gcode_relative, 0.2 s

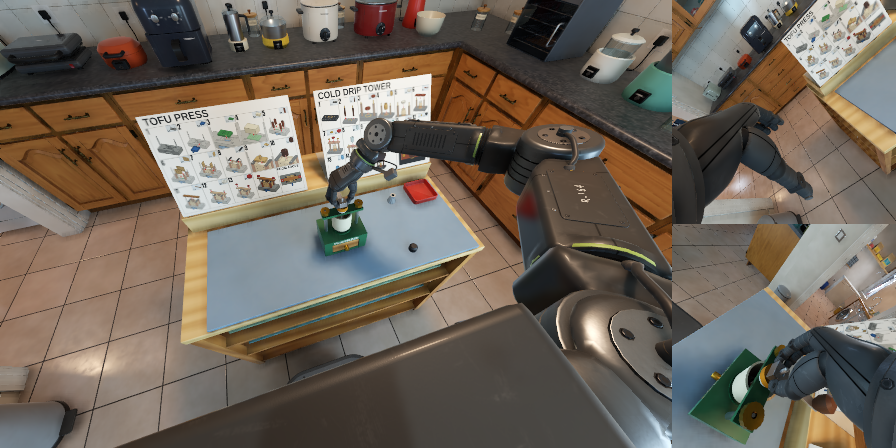R 516 -159 986, 0 0 -100, -1 100 0, 20, tips 12 22 105, 20 54 106, 5 54 106, -9 34 55, -18 33 50. L 325 489 1186, 0 0 -100, -100 0 0, 81, tips 13 10 103, 18 -89 104, 3 -89 105, -11 -90 102, -24 -88 86. Base. Head -17 54. Camera 122 -20 1464, 56 -17 -81, -29 -96 0

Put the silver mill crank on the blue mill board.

T1 G91 G1 X0.0 Y0.0 Z0.0 A0.0 B0.0 C0.0 S2.1
T1 M100 (thumb) 1.9 19.7 -6.9
T1 M100 (index) -1.7 -7.5 -3.2
T1 M100 (middle) -0.9 -9.8 -3.9
T1 M100 (ring) 0.0 -0.1 -2.0
T1 M100 (little) -0.3 0.1 -2.0
